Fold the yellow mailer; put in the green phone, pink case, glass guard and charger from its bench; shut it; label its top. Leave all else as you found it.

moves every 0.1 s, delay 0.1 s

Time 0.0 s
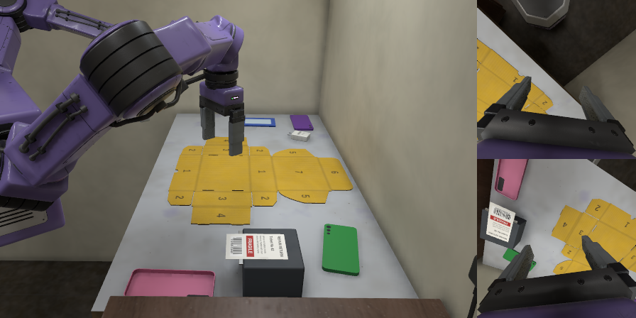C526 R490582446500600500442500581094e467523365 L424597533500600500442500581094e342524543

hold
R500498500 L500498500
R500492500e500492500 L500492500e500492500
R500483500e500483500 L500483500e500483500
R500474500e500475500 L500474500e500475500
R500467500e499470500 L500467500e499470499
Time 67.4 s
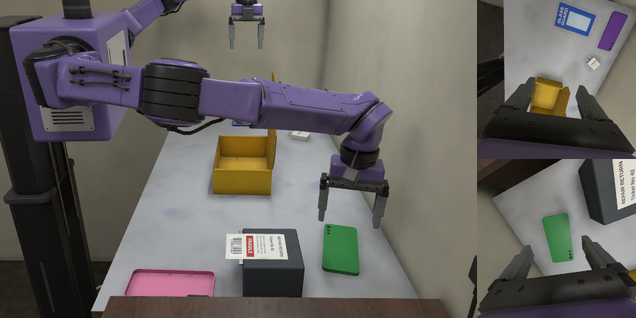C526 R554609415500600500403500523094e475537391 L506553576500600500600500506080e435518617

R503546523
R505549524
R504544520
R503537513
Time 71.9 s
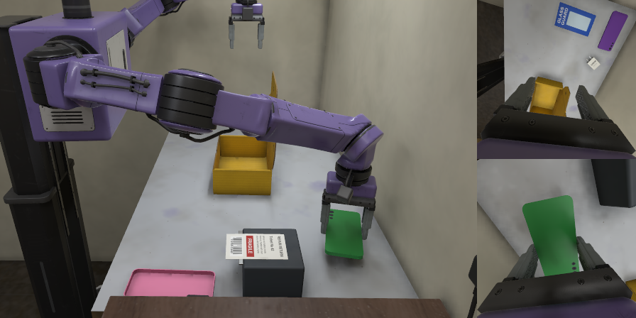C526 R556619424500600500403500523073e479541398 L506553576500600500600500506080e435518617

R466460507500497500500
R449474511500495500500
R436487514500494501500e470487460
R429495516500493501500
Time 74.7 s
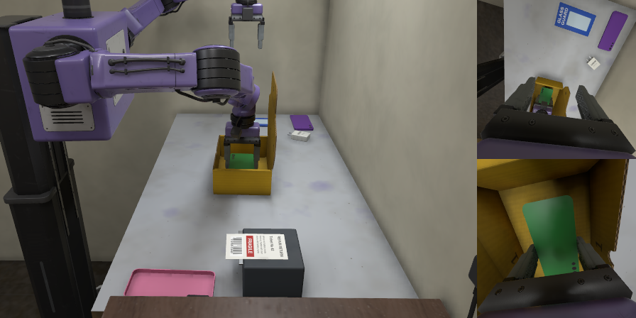C526 R502629511499600500400499503076e488540435 L505553576500600500600500506080e435518617

hold
R500504499
R501498499
R501477499
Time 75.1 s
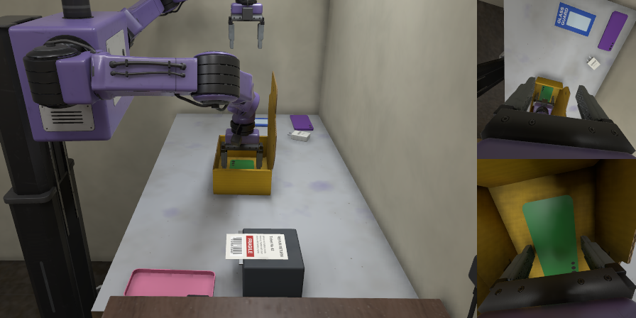C526 R502633511499600500400499502090e488543436 L505553576500600500600500506080e435518617

R501454499e500474492
R499439497499502500500e499466489
R497437492499504500500e497463484
R492451478498509501500e496467477
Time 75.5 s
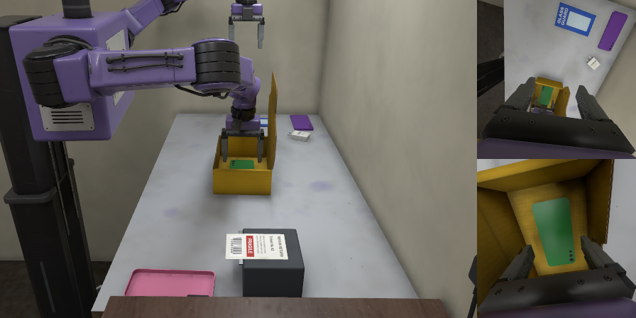C526 R502620511500600500400500503090e488537434 L505553576500600500600500506080e435518617

R488468463498515502500e494471466
R485483450497520503500e492476457
R482492442497524504500e490480453
R480497439496525504500e488485451
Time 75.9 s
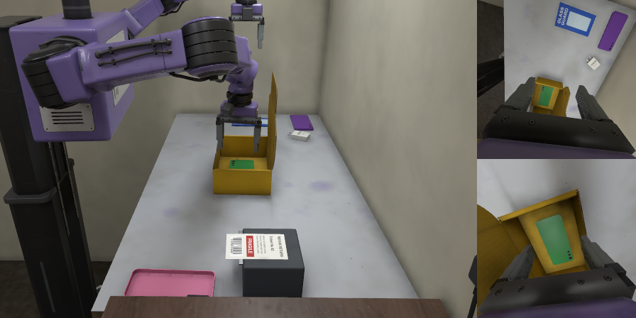C526 R499609499498600499402498519090e486527424 L505553576500600500600500506080e435518617

R479499438496526504497
R479500438496526504500
R479500437496527504497
R479500437496527504500e474493448
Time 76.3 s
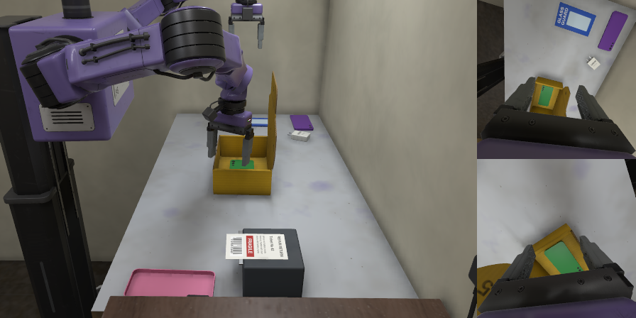C526 R492608480493600496411496545085e481522408 L505553576500600500600500506080e435518617

R479500437496527504497e470497447
R479500437496526505500e466500447
R479500437496526505497e461502447
R479500437496526504500e456507448
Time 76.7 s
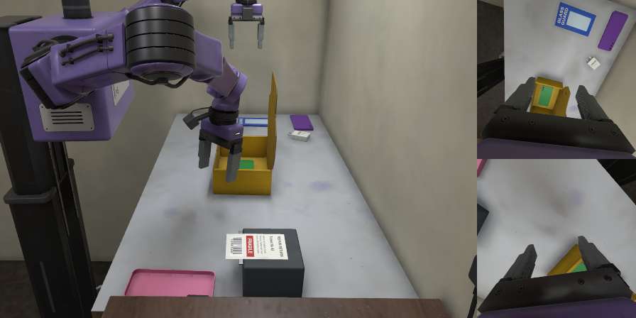C526 R486608461488599496428494569079e471520392 L505553576500600500600500506080e435518617

R479500438496526504497e450511447
R479500438496526504500e445518449
R479500439496527504497e439528451
R479500439496527504500
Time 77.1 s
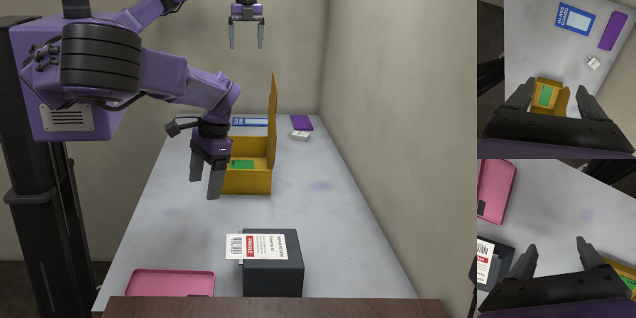C526 R479608441483598496451495587073e456523375 L505553576500600500600500506080e435518617

R479500439496526504497
R478500440496526505500
R478501441496526505497
R479501441496526505500
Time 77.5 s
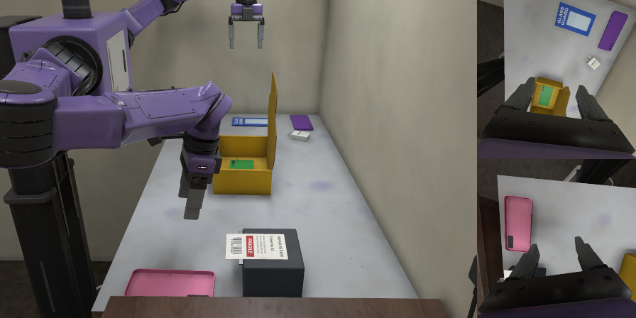C526 R472607422478598499478496597067e432539361 L505553576500600500600500506080e435518617

R480502443495524504497
R485502456496518503500
R490501473497511502497
hold
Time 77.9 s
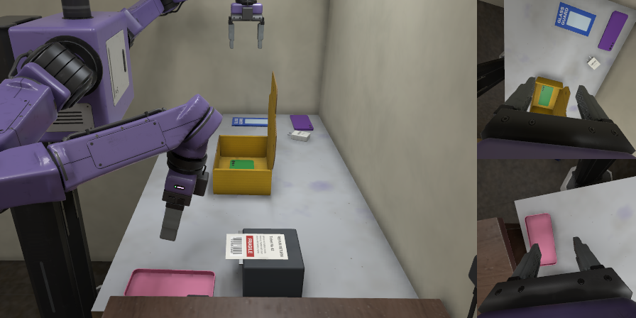C526 R466607406475597502502498600061e410560362 L505553576500600500600500506080e435518617

R498500495498502501497
R499501499499500501500
R500501500499500501497
hold
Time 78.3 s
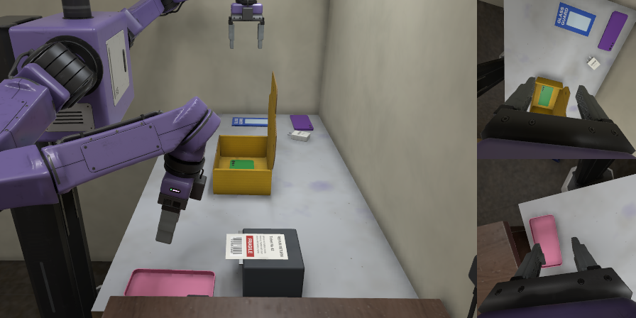C526 R466608404474597501505500600055e407561362 L505553576500600500600500506080e435518617

R500500500500500500497
hold
R500500500500500500497
hold
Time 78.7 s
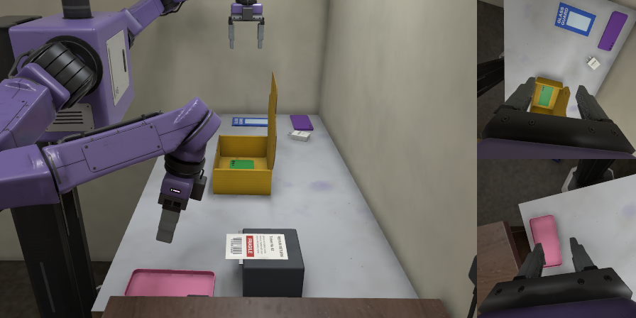C526 R466608404474597501505500600049e407561362 L505553576500600500600500506080e435518617

R499500500500500500497
hold
R500500500500500500497
hold
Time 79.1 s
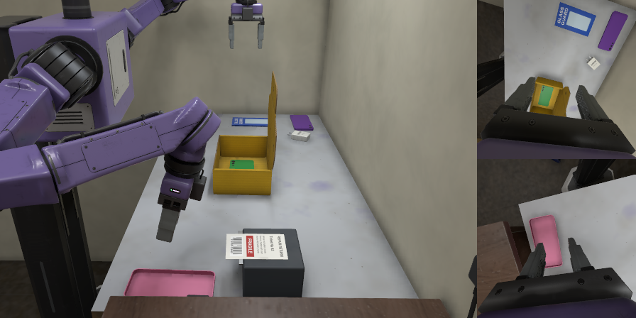C526 R465608404474597501505500600043e407561362 L505553576500600500600500506080e435518617

R500500500500500500497
hold
R500500500500500500497
hold
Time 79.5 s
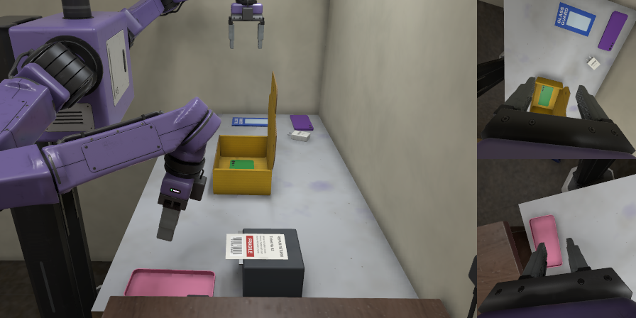C526 R465608404474597501505500600037e407561362 L505553576500600500600500506080e435518617

R500500500500500500497
hold
R500499500500500500497
hold
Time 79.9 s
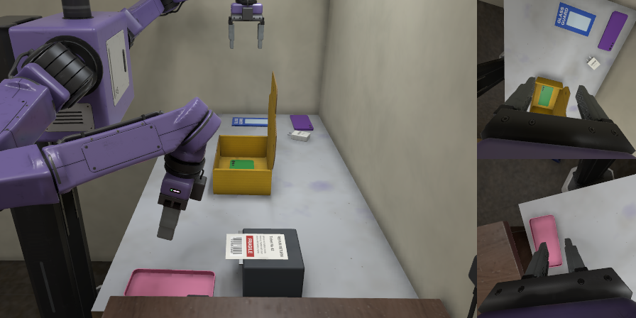C526 R466608404474597501505500600031e407561362 L505553576500600500600500506080e435518617

R500502500500500500497
R502521500
R505543500500499500500
R507556499e503518505
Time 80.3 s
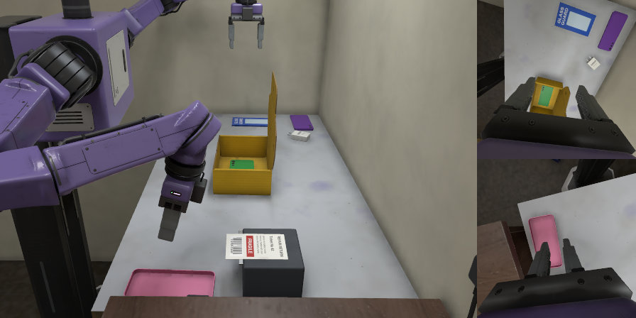C526 R466611404474596501505500600028e407561362 L505553576500600500600500506080e435518617

R507557499e503520506
R504548499
R502538500
R501525501
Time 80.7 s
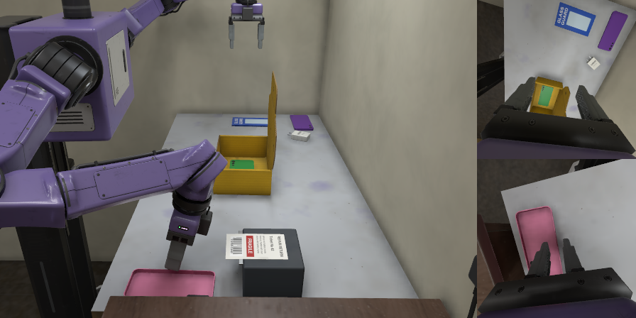C526 R468628404473596501504500600028e409566364 L505553576500600500600500506080e435518617

R500514501
hold
R500502500
hold
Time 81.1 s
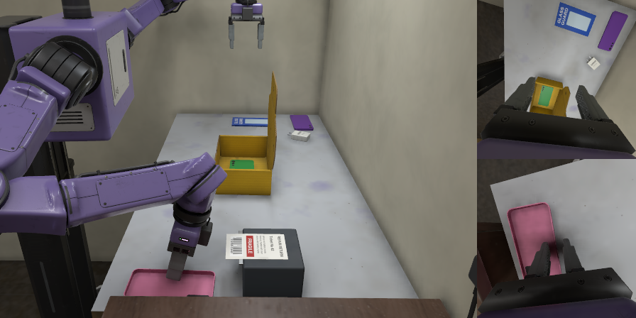C526 R468632404474596501504500600028e409568364 L505553576500600500600500506080e435518617

R500500500500500500497
hold
R500500500500500500497
hold
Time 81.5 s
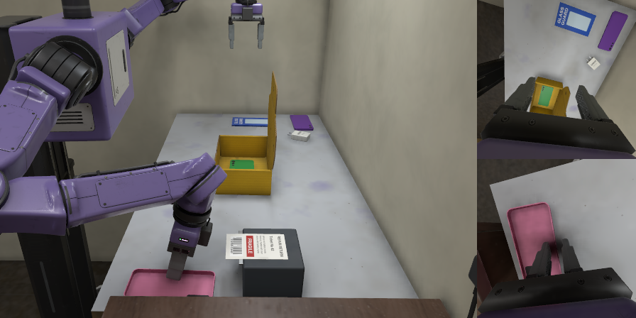C526 R468632404474596501504500600022e409568364 L505553576500600500600500506080e435518617

R500500500500500500497
hold
R500500500500500500497
hold
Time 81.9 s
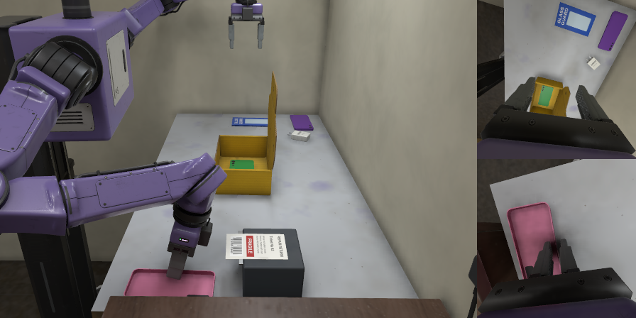C526 R468632404474596501504500600016e409568364 L505553576500600500600500506080e435518617

R500500500500500500497
hold
R500500500500500500497
hold
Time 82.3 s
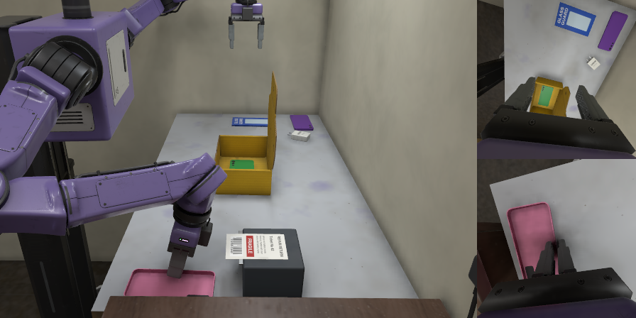C526 R468633404474596501504500600009e409568364 L505553576500600500600500506080e435518617

R500500500500500500497
hold
R500500500500500500497
hold
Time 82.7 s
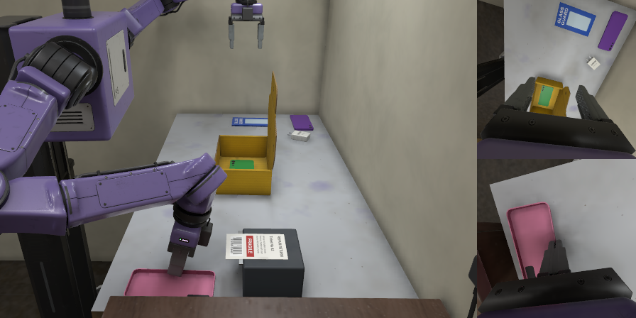C526 R468633404474596501504500600001e409568364 L505553576500600500600500506080e435518617

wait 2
R500499500
R500496500
R500491500
R500479500e499495498
R500468500
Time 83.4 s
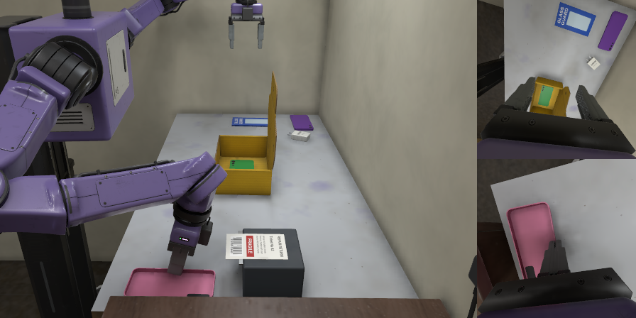C526 R468632404474596501504500600000e409568364 L505553576500600500600500506080e435518617

R500471500
R500481500
hold
hold
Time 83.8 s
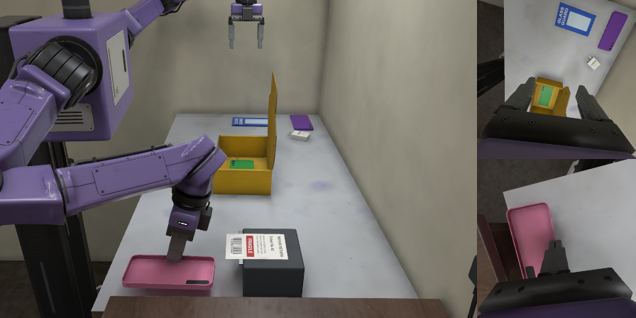C526 R468623404474597501504500600000e409565363 L505553576500600500600500506080e435518617

hold
hold
R500478501500499500500
R500460502500498500500
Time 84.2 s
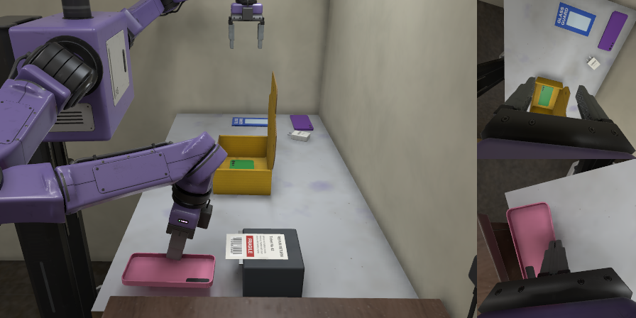C526 R468622404474596501504500600000e409564363 L505553576500600500600500506080e435518617

R502455508500493500500
R504465515500487500500
R507479522500481500500
R509490525500477500500
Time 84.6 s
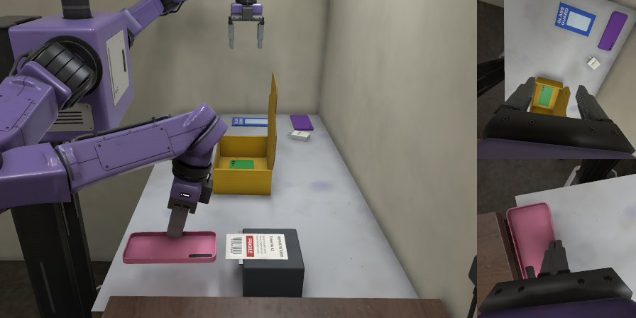C526 R469610407474597499495500600000e412558361 L505553576500600500600500506080e435518617

R509497527500475500500
R509499528500475500500
R509500529500475500500
R509500529501474500500
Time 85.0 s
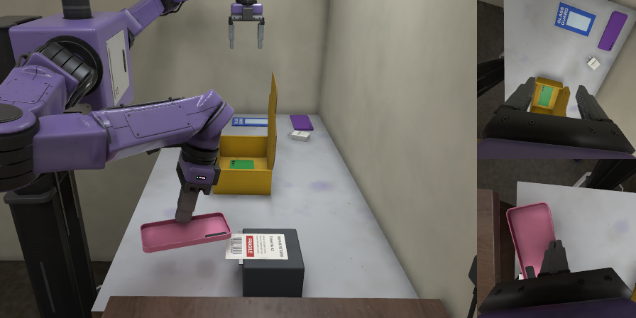C526 R472608415475597491469501595000e426545360 L505553576500600500600500506080e435518617

R510500529501474500500
R510500529501474500500
R510500530501474500500
R510500531501474500500
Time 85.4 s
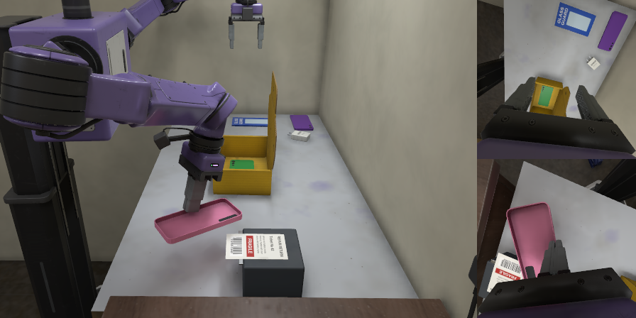C526 R475608424478596485443500582000e441529365 L505553576500600500600500506080e435518617

R511500531501474500500
R511501531501474500500
R511500532501474500500
R511500533501475500500
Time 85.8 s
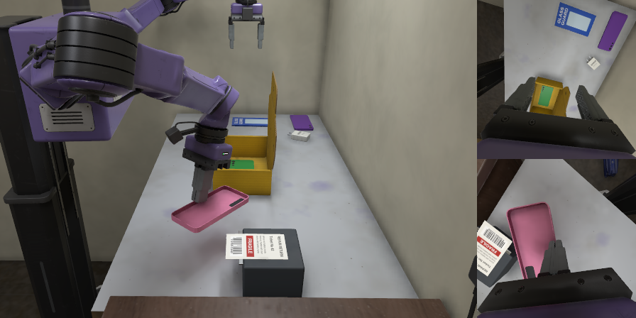C526 R479608435484596479420500560000e457520377 L505553576500600500600500506080e435518617

R511500537501476500500
R510500542501478500500e533495539
R510500549501480500500e534495544
R510499555501482499500e533497550
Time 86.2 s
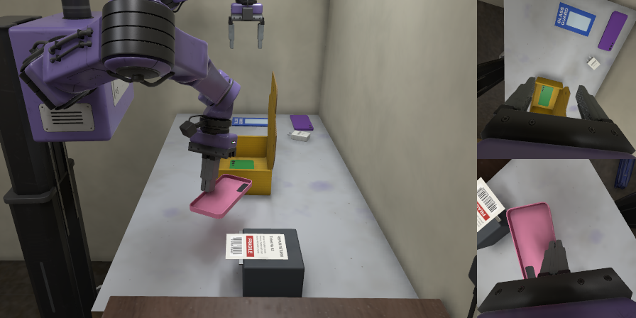C526 R482608445489596476409500541000e465517385 L505553576500600500600500506080e435518617

R510499561501484499500e532497556
R510499566501486500500e530500561
R510499570500488500500e527502566
R510499573500489500500e523505568
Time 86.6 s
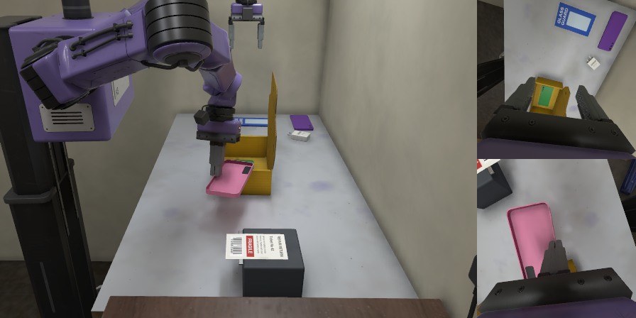C526 R486608464493596474403500524000e476516402 L505553576500600500600500506080e435518617

R510498575501489500500e517507568
R510498575501489500500e512510567
R510499575501489500500e507512566
R510502571501490499500e504517564
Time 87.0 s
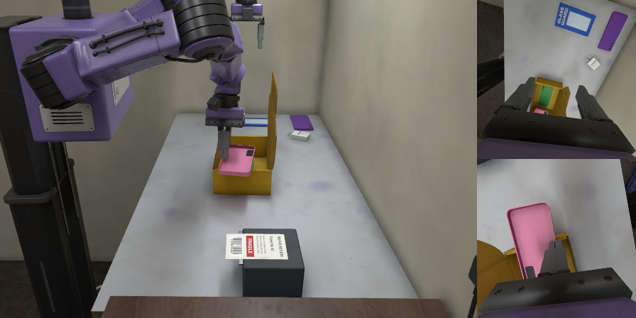C526 R490608488496596473401499512000e483518424 L505553576500600500600500506080e435518617

R508516558501492499500
R505532542501494499500
R504547524
R502554511e503537517 L500501500500499500500
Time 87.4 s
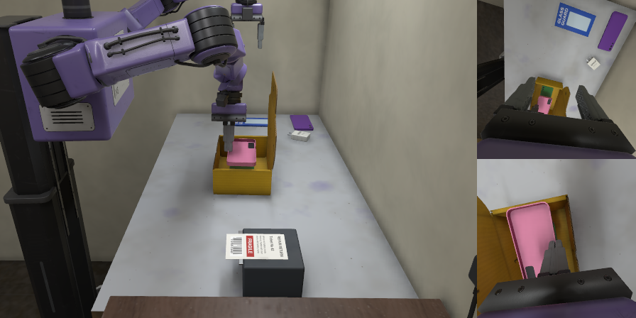C526 R493614506499596473400499503000e485525443 L505553576500600500600500506080e435518617

R502547503e503533509 L500509507500493500500
R501536499501500500522e502524505 L500519516500485500503
R501521499e501514503 L500527523500479500500
R501507499 L500531527500477500500
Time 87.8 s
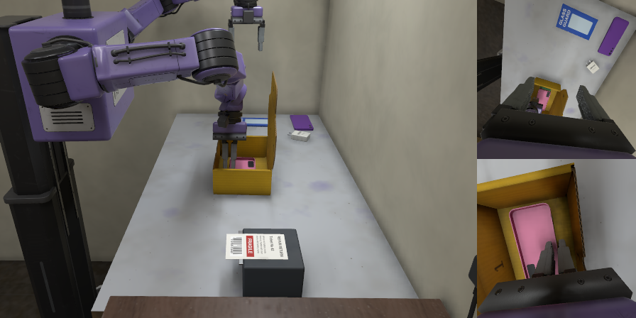C526 R493628507499597474400499502023e486535448 L506556578500600500599500515083e434519618

R500482500 L500532528500476500500
R500460498 L500532527500476500500
R500445493e498465484 L500532527500476500500
R500441485e497462475 L500532526500476500504
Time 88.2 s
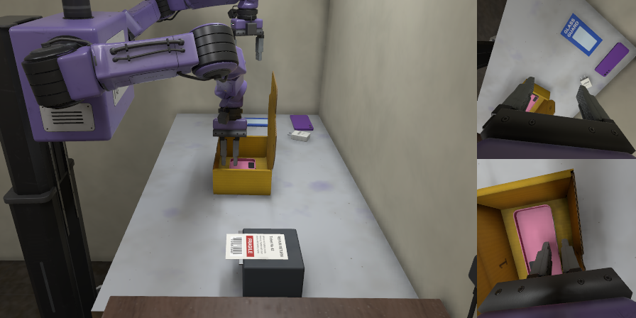C526 R493619507499597475400500502023e485529446 L506568588499600500590501543083e430525621

R500446473501501500500e497465462 L500532527500475500500
R500451461502501500500e496467450 L500532527500475500503
R500457451503500500500e493470440 L500532527501475500500
R499459446504500500500e489473435 L500531527501476500500
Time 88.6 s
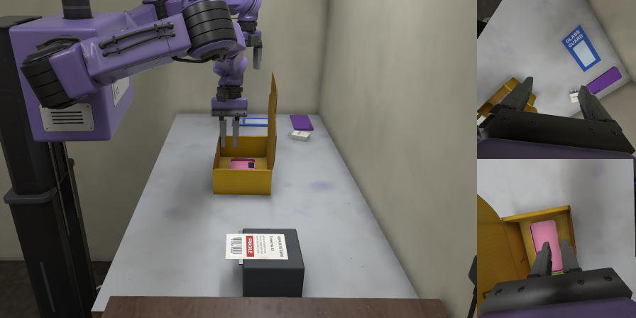C526 R493605499499597476400500502023e485521437 L506577596499600499577501563088e428528623

R499460444504500500500e484477433 L500531527501476499500
R499459445504500501508e479480433 L500532527500476499503
R501457448504500501500e475484436 L500532527500476499500
R502454452504500501513e471486440 L500532527500476500500
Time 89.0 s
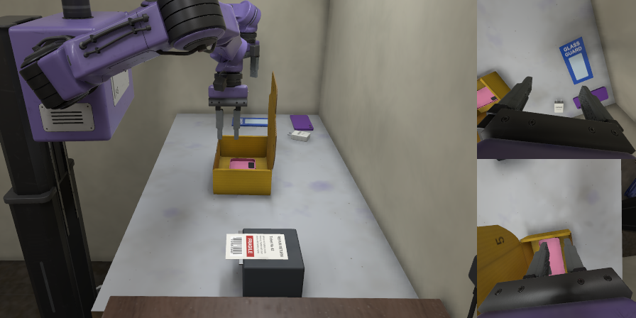C526 R493592481500598481400500502031e480513416 L507587604500600500558500582091e425532624

R504451457505500500500e469489445 L500532527500476500500
R506447462507500500518e468491451 L500532527500475500500
R508443467508500500500e468492457 L500532527500475500500
R509440471508500501519e469492464 L500532528501476499504
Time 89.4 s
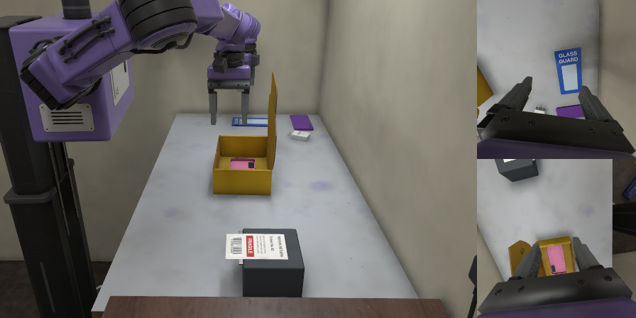C526 R494576468500599488400500502062e470509397 L507597613499600500534501594091e424534625

R510438474509500501500e471493470 L500532528501476499500
R510440477509500501500e474494476 L500530526500477499500
R508456483e482496484 L500522519500483500500
R504475490
